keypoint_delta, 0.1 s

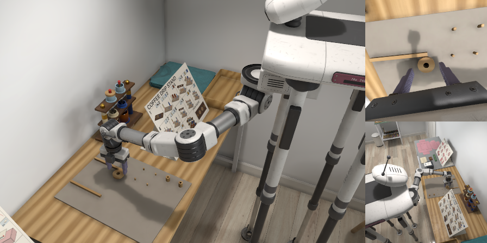R -262 1071 973, 0 100 0, 93 0 -37, 64. Base. Camera 1126, 1 64 77, 100 -1 0

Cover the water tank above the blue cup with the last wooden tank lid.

R500526500 B500500500
